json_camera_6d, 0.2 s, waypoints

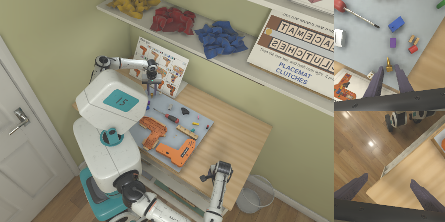R 237 411 1279, -4 60 80, -10 -79 60, 128. L -106 -126 1721, -4 61 79, -100 0 -5, 34. Base. Camera 1342, 4 -61 -79
{"right": {"position": [0.237, 0.411, 1.279], "rotation": [-0.994, 0.050, -0.092, -0.096, -0.795, 0.599], "gripper": 0.128}, "left": {"position": [-0.106, -0.126, 1.721], "rotation": [0.033, 0.794, -0.607, -0.999, 0.001, -0.053], "gripper": 0.034}, "base": [0.000, 0.000, 0.000]}

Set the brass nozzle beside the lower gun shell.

{"right": {"position": [0.237, 0.412, 1.279], "rotation": [-0.995, 0.050, -0.092, -0.095, -0.795, 0.599], "gripper": 0.128}, "left": {"position": [-0.105, -0.126, 1.721], "rotation": [0.034, 0.794, -0.607, -0.999, 0.002, -0.053], "gripper": 0.013}, "base": [0.000, 0.000, 0.000]}
